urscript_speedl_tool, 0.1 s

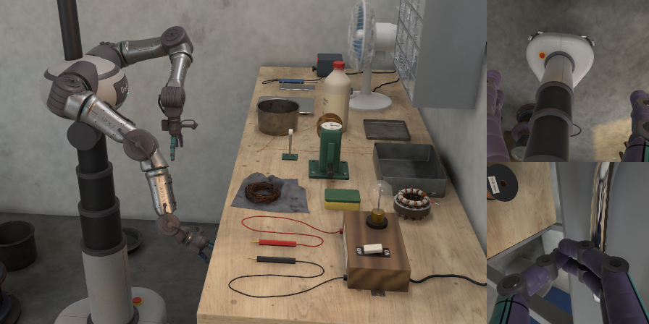R -62 931 1312, 81 57 -8, 57 -82 -6, 0, tips 0 -5 96, 8 -1 95, -8 0 96. L -206 753 1625, 0 100 0, -10 0 -100, 83, tips 0 50 96, 8 -49 97, -8 -49 97. Camera 968, 0 44 90, 100 0 0

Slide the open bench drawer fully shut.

speedl(in_tool([-0.002, 0.004, 0.003, 0.00, 0.00, 0.00]), a=5) # right
rq_move(255) # right
set_thumb([0.000, 0.000, 0.000]) # right
set_index([0.000, 0.000, 0.000]) # right
set_middle([0.000, 0.000, 0.000]) # right
speedl(in_tool([0.000, 0.000, 0.000, 0.00, 0.00, 0.00]), a=5) # left
rq_move(0) # left
set_thumb([0.000, 0.000, 0.000]) # left
set_index([0.000, 0.000, 0.000]) # left
set_middle([0.000, 0.000, 0.000]) # left
